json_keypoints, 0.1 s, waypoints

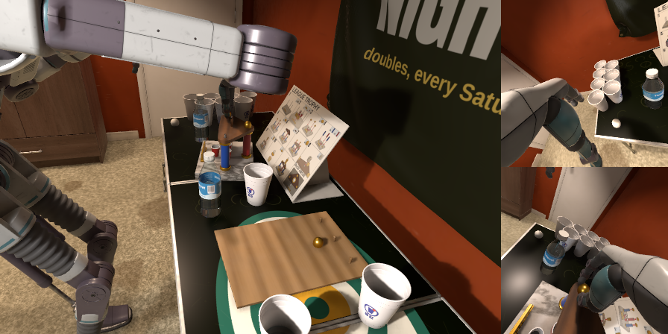R 587 278 179, 0 1 -100, 29 96 1, 19, tips 21 38 153, 34 76 155, 9 79 154. L 314 581 283, 2 2 -100, -87 -50 -3, 119, tips 21 14 152, 30 -130 154, 6 -130 154. Base. Camera 333 -846 624, 26 81 -52, 96 -28 5
{"right": {"points": [586.6, 276.6, 299.4, 581.2, 259.5, 179.2, 592.6, 296.9, 179.7], "thumb": [20.7, 37.7, 153.2], "index": [34.1, 75.8, 154.7], "middle": [9.3, 78.6, 154.2]}, "left": {"points": [311.7, 578.6, 403.4, 253.6, 546.3, 281.7, 374.0, 615.7, 285.2], "thumb": [21.4, 13.5, 151.9], "index": [29.9, -129.6, 153.6], "middle": [5.8, -130.1, 154.5]}, "base": [0.0, 0.0, 0.000]}

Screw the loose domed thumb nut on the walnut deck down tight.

{"right": {"points": [586.2, 277.8, 299.1, 580.6, 269.7, 178.9, 593.3, 288.8, 179.3], "thumb": [23.6, 54.3, 148.5], "index": [32.0, 67.9, 152.2], "middle": [8.5, 70.0, 151.6]}, "left": {"points": [311.3, 578.5, 404.5, 253.2, 546.1, 282.8, 374.0, 614.9, 286.3]}, "base": [-0.2, 0.0, 0.000]}
